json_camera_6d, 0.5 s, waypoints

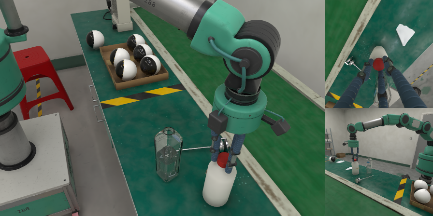R 153 125 650, 0 75 66, 16 65 -74, 35. Camera 689, 1 -75 -66
{"arm": {"position": [0.153, 0.125, 0.650], "rotation": [0.987, -0.106, 0.122, 0.162, 0.648, -0.745], "gripper": 0.035}}

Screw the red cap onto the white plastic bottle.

{"arm": {"position": [0.152, 0.127, 0.653], "rotation": [0.999, 0.040, -0.035, -0.053, 0.660, -0.749], "gripper": 0.051}}
